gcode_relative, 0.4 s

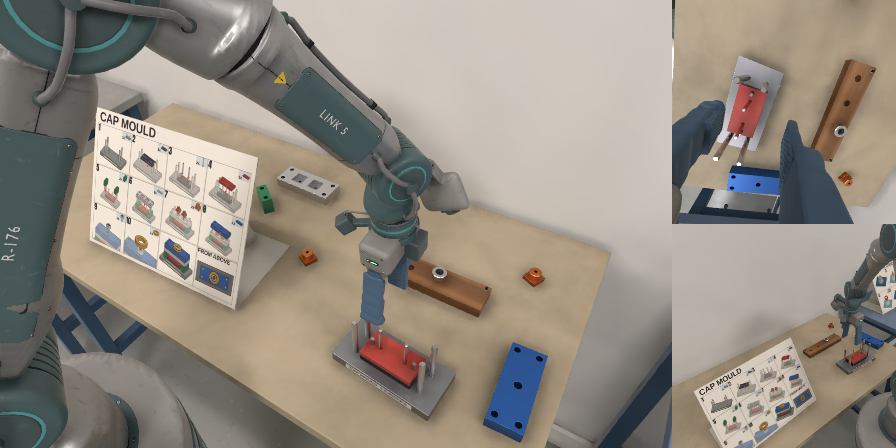R 524 -94 154, 10 3 -99, 96 26 10, 64. Base. Camera 154 -426 758, 45 57 -69, 75 -66 -6

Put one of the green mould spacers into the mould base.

G91 G1 X51.2 Y75.8 Z-17.7 A-0.1 B-0.1 C9.5 S80.9
